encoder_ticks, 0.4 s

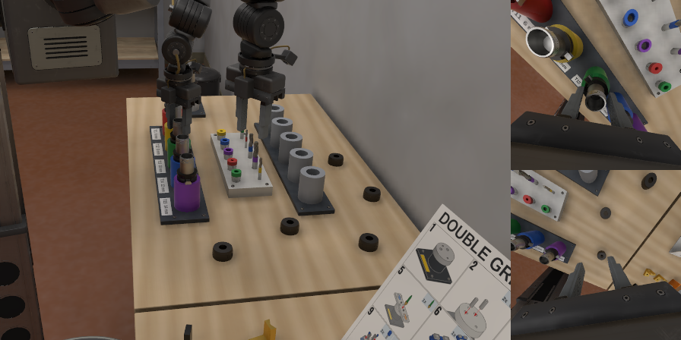R joints 111 30 -124 136 -61 -3 -20, 381 -226 261, 0 0 -100, 49 -87 0, 43. L joints 87 8 -124 125 -62 -22 50, 331 114 124, 0 0 -100, 46 -89 0, 43. Torso joints 930. Base. Camera -64 -1193 738, 38 80 -47, 92 -40 6
3314,2394,633,3597,1355,2012,1822,43,3037,2137,632,3472,1341,1799,2620,43,930,0,0,2048

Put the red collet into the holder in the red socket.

3314,2395,633,3597,1355,2012,1822,43,3056,2137,642,3492,1332,1811,2639,43,930,0,0,2048
